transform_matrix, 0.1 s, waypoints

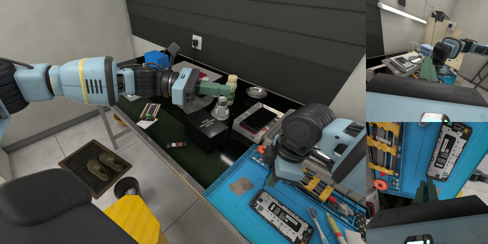R 546 -17 72, 0 2 -100, -96 -26 0, 7. L 564 161 288, 34 -94 0, -94 -34 0, 0. Base. Camera 201 46 507, 63 41 -66, 55 -84 0
right matrix: 0.263 -0.965 -0.002 0.546 -0.965 -0.263 0.015 -0.017 -0.015 -0.002 -1.000 0.072; gripper: 0.007
left matrix: 0.003 -0.940 0.342 0.564 0.005 -0.342 -0.940 0.161 1.000 0.005 0.004 0.288; gripper: 0.000
base: 0.000 0.000 0.000

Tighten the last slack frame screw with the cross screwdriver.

right matrix: 0.266 -0.964 -0.002 0.546 -0.964 -0.266 0.013 -0.018 -0.013 -0.001 -1.000 0.070; gripper: 0.005
base: 0.000 0.000 0.001
